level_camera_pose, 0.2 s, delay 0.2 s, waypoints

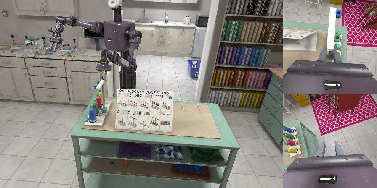R -769 535 1821, -19 82 -54, -95 -1 33, 30. L -281 674 1522, -4 85 -53, -100 0 8, 22. Base. Camera 1808, 2 46 89, 100 -4 0
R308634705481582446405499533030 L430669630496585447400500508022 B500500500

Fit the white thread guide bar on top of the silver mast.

R308634705480581446406499534030 L430669630496585447400500508010
